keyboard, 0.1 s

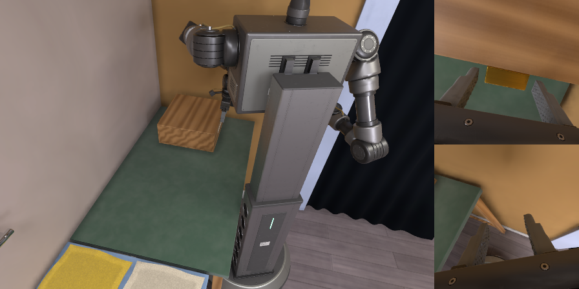R 452 781 1185, -24 72 66, 93 -2 36, 50. L 84 832 1205, -9 100 2, 20 0 98, 78. Base. Camera 969, 4 65 76, 100 -6 0

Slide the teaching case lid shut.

L> d2 r9 s1
